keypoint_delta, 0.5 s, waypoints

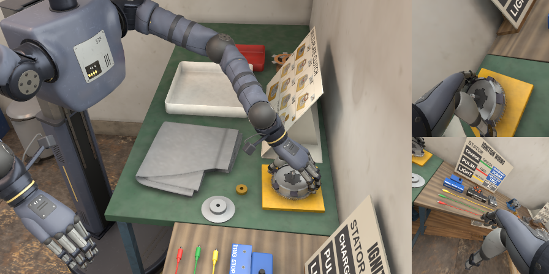R -298 653 443, 0 100 0, 87 0 -49, 96, tips 15 -12 123, 21 106 124, 4 106 125, -13 107 122, -28 104 102. L 217 814 742, 7 99 8, -81 1 58, 96, tips 15 20 119, 21 -117 117, 4 -116 120, -12 -112 119, -27 -106 101. Camera 1705, -2 65 76, 100 4 0

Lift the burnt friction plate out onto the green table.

R500500500 L500491500t500495502i500503501m500503501r500500500l500498498
